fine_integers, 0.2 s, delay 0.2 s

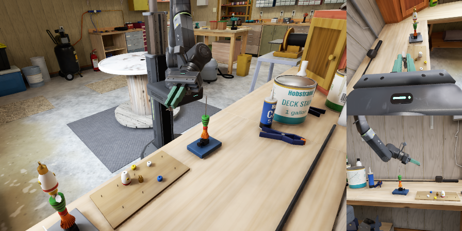R 568 -378 245, 38 -80 -45, -92 -38 -11, 12. Camera 1022 -670 495, -74 48 -48, 56 82 -4
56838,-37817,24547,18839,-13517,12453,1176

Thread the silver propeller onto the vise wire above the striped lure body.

59166,-31177,28013,17202,-15430,11505,787
